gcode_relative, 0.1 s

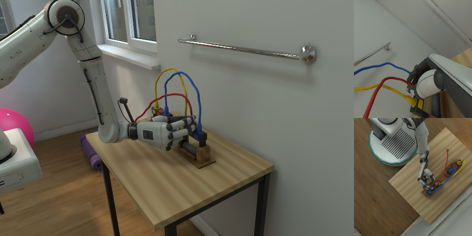R 690 -188 154, 99 -11 -1, -11 -99 2, 8, tips 22 51 177, 34 79 178, 9 81 178, -14 60 80, -31 60 72. Base. Camera 113 -888 550, 55 74 -39, 79 -61 -4

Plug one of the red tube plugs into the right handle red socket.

G91 G1 X0.3 Y-0.5 Z-1.3 A0.0 B0.0 C0.0 S0.0
